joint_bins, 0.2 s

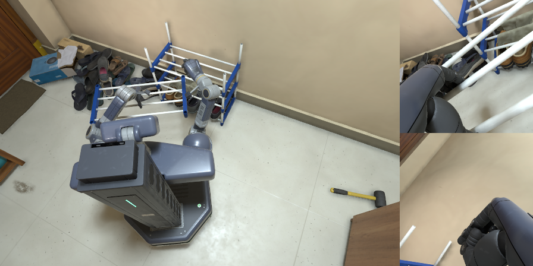R joints 1 47 20 113 44 -80 -25, 558 -171 681, 74 41 -54, 47 26 84, 0, tips 22 44 81, 18 47 124, 6 43 75, -10 40 66, -23 38 60. L joints 26 63 -55 102 34 -103 45, 531 111 470, 0 0 -100, -100 0 0, 80, tips 15 1 125, 21 -97 126, 4 -93 125, -12 -96 122, -28 -93 107. Torso joints 19. Base. Camera -343 -234 1586, 48 1 -88, -8 -100 -5

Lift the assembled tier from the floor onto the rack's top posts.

128 128 128 128 128 128 128 0 128 128 128 128 128 128 128 128 128 128 128 128 128 128 128 128 128 128 128 128 128 128 172 128 128 128 128 128 128 128 128 128 128 128 127 128 128 128 128 128 128 128
